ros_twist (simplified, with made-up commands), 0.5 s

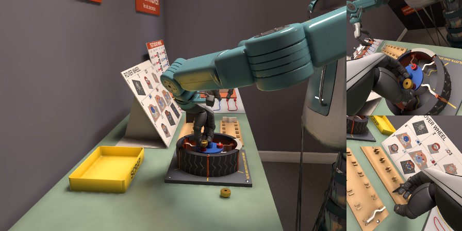R 381 -374 109, 0 0 -100, 94 34 0, 24, tips 15 27 124, 24 66 125, 6 66 125. L 450 80 81, 0 1 -100, 39 92 1, 28, tips 15 -25 124, 24 -68 125, 7 -68 125. Base. Camera 421 888 387, 13 -95 -27, -99 -13 -2

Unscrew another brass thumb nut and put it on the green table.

right_twist: {linear: {x: 0.000, y: 0.000, z: 0.000}, angular: {x: 0.00, y: 0.00, z: 0.00}}
right_gripper: {position: 0.024}
right_thumb: {thumb_x: 0.000, thumb_y: 0.000, thumb_z: 0.000}
right_index: {index_x: 0.000, index_y: 0.000, index_z: 0.000}
right_middle: {middle_x: 0.000, middle_y: 0.000, middle_z: 0.000}
left_twist: {linear: {x: 0.000, y: 0.000, z: 0.000}, angular: {x: 0.00, y: 0.00, z: -2.06}}
left_gripper: {position: 0.028}
left_thumb: {thumb_x: 0.000, thumb_y: 0.000, thumb_z: 0.000}
left_index: {index_x: 0.000, index_y: 0.000, index_z: 0.000}
left_middle: {middle_x: 0.000, middle_y: 0.000, middle_z: 0.000}
cmd_vel: {linear: {x: 0.000, y: 0.000}, angular: {z: 0.000}}
